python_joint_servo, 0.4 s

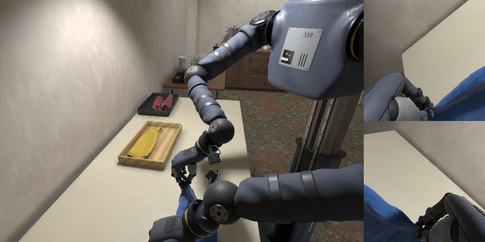R joints 59 6 -98 85 25 -93 115, 496 23 920, 1 -1 -100, 89 -45 1, 0, tips 16 40 124, 24 51 126, 4 52 125, -13 47 122, -28 49 110. L joints 61 46 -90 80 60 -29 19, 604 227 920, 1 -1 -100, -89 46 -1, 0, tips 17 -37 125, 22 -50 125, 5 -50 126, -13 -47 122, -28 -49 109. Torso joints 864. Base. Camera 675 527 1409, -29 -85 -44, -94 33 -1
right.servo_j([1.026, 0.106, -1.710, 1.488, 0.432, -1.620, 1.999])
right.gripper.move(0.000)
right.move_thumb(0.016, 0.040, 0.124)
right.move_index(0.024, 0.051, 0.126)
right.move_middle(0.004, 0.052, 0.125)
right.move_ring(-0.013, 0.047, 0.122)
right.move_little(-0.028, 0.049, 0.110)
left.servo_j([1.063, 0.799, -1.575, 1.395, 1.050, -0.515, 0.334])
left.gripper.move(0.000)
left.move_thumb(0.017, -0.037, 0.125)
left.move_index(0.022, -0.050, 0.125)
left.move_middle(0.005, -0.050, 0.126)
left.move_ring(-0.013, -0.047, 0.122)
left.move_little(-0.028, -0.049, 0.109)
torso.move(0.864)
base.move(0.000, 0.000, 0.000)

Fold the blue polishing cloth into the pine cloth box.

right.servo_j([1.016, 0.101, -1.720, 1.466, 0.425, -1.602, 2.002])
right.move_thumb(0.018, 0.067, 0.111)
right.move_index(0.019, 0.035, 0.118)
right.move_middle(0.005, 0.043, 0.121)
right.move_ring(-0.013, 0.048, 0.122)
right.move_little(-0.028, 0.049, 0.109)
left.servo_j([1.051, 0.786, -1.577, 1.371, 1.052, -0.499, 0.326])
left.move_thumb(0.018, -0.066, 0.111)
left.move_index(0.019, -0.032, 0.117)
left.move_middle(0.005, -0.042, 0.121)
torso.move(0.884)
